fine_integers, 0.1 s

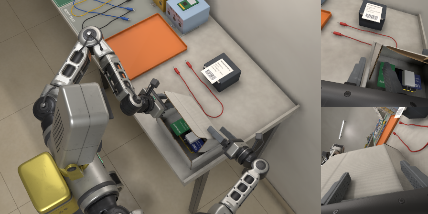R 546 -89 120, -13 99 -9, 62 1 -78, 104. L 452 100 148, 76 3 -65, 4 -100 1, 36. Base. Camera 39 -503 1450, 25 40 -88, 85 -53 0
54627,-8943,12046,-15429,-6545,-4069,10417,45239,9990,14751,-28384,-629,-13151,3622,0,0,0

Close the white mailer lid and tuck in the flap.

54576,-8971,12049,-15434,-6573,-4079,10418,41679,8727,18449,-28542,-482,-12950,5222,8,2,0
